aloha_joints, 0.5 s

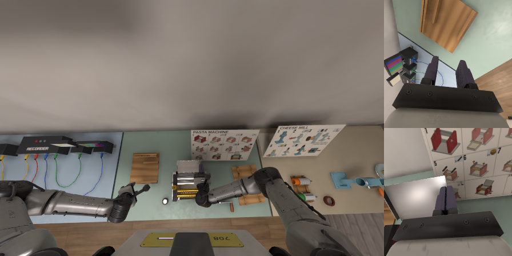R joints 28 19 -118 94 -47 -96 -59, 276 -55 1061, 94 4 -34, 4 -100 -2, 1. L joints 40 63 -127 130 -12 -76 -144, 158 324 1105, 36 17 -92, -89 -25 -39, 40. Torso joints 753. Base. Head 0 69. Camera 216 0 1876, 36 0 -93, 0 -100 0
[0.706, 1.101, -2.218, 2.265, -0.201, -1.322, -2.512, 0.42, 0.494, 0.337, -2.060, 1.637, -0.815, -1.676, -1.035, 0.01, 0.753, 0.000, 0.000, 0.000, 0.002, 1.200]

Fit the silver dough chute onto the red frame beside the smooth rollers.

[0.706, 1.101, -2.218, 2.265, -0.201, -1.321, -2.512, 0.42, 0.487, 0.328, -2.059, 1.609, -0.821, -1.669, -1.024, 0.17, 0.753, 0.000, 0.000, 0.000, 0.005, 1.200]
